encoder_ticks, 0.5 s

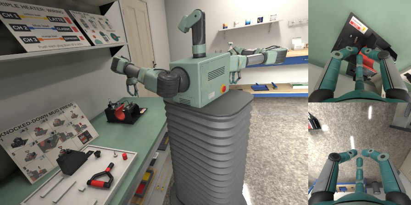R joints 91 129 -86 122 -127 116 137, 105 -588 977, 0 0 -100, 100 -6 0, 14, tips 0 -15 147, 13 8 146, -13 7 146. L joints 106 10 -116 60 -92 94 -160, 614 77 1003, 0 0 -100, -100 -8 0, 10, tips 0 13 146, 12 -6 147, -11 -7 146. Torso joints 372. Base. Camera -417 635 1372, 75 -54 -38, -63 -76 -15
3089,3520,1065,3430,603,3368,3605,14,0,-15,147,13,8,146,-13,7,146,3254,2160,726,2733,999,3113,232,10,0,13,146,12,-6,147,-11,-7,146,372,0,0,2048

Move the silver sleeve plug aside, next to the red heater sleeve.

3089,3520,1065,3430,603,3367,3605,14,0,-15,147,13,8,147,-13,8,147,3229,2224,757,2857,932,2982,914,10,0,13,146,11,-6,147,-12,-7,146,372,0,0,2048
